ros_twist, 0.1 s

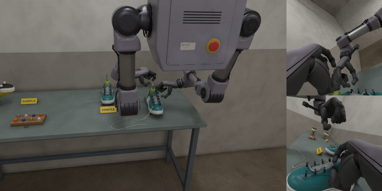R 447 -23 911, -8 57 -82, 42 76 49, 8, tips 16 30 109, 22 62 109, 5 43 74, -11 40 66, -27 38 59. L 424 36 1014, 16 -62 -77, -23 73 -64, 6, tips 16 -32 108, 22 -62 110, 5 -44 74, -11 -40 66, -27 -37 60. Base. Camera -737 297 1496, 89 -16 -43, -17 -99 3

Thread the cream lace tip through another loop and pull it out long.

right_twist: {linear: {x: 0.050, y: -0.040, z: -0.004}, angular: {x: 0.48, y: -0.34, z: 0.10}}
right_gripper: {position: 0.008}
right_thumb: {thumb_x: 0.000, thumb_y: 0.000, thumb_z: 0.000}
right_index: {index_x: 0.000, index_y: 0.000, index_z: 0.000}
right_middle: {middle_x: 0.000, middle_y: 0.000, middle_z: 0.000}
right_ring: {ring_x: 0.000, ring_y: 0.000, ring_z: 0.000}
right_little: {little_x: 0.000, little_y: 0.000, little_z: 0.000}
left_twist: {linear: {x: 0.000, y: 0.000, z: 0.000}, angular: {x: 0.00, y: 0.00, z: 0.00}}
left_gripper: {position: 0.006}
left_thumb: {thumb_x: 0.000, thumb_y: 0.000, thumb_z: 0.000}
left_index: {index_x: 0.000, index_y: 0.000, index_z: 0.000}
left_middle: {middle_x: 0.000, middle_y: 0.000, middle_z: 0.000}
left_ring: {ring_x: 0.000, ring_y: 0.000, ring_z: 0.000}
left_little: {little_x: 0.000, little_y: 0.000, little_z: 0.000}
cmd_vel: {linear: {x: 0.000, y: 0.000}, angular: {z: 0.00}}
